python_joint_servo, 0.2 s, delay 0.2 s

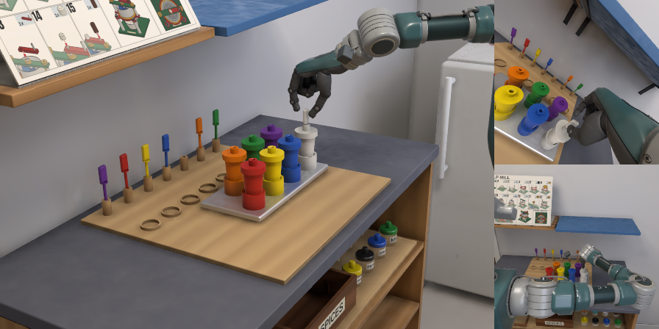R joints 62 77 -67 116 46 -52 51, 557 -303 156, 22 -1 -97, 97 1 22, 10, tips 16 29 124, 15 65 125, 7 43 73, -10 41 65, -22 39 59. Torso joints 691. Base. Camera -54 961 613, 47 -79 -38, -86 -50 -2
arm.servo_j([1.079, 1.348, -1.166, 2.029, 0.795, -0.908, 0.886])
arm.gripper.move(0.010)
arm.move_thumb(0.016, 0.029, 0.124)
arm.move_index(0.015, 0.065, 0.125)
arm.move_middle(0.007, 0.043, 0.073)
arm.move_ring(-0.010, 0.041, 0.065)
arm.move_little(-0.022, 0.039, 0.059)
torso.move(0.691)
base.move(0.000, 0.000, 0.000)

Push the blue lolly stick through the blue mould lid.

arm.servo_j([1.089, 1.133, -1.169, 2.020, 0.571, -1.044, 1.060])
arm.move_index(0.015, 0.064, 0.125)
arm.move_middle(0.007, 0.043, 0.074)
arm.move_ring(-0.010, 0.040, 0.066)
arm.move_little(-0.021, 0.040, 0.059)
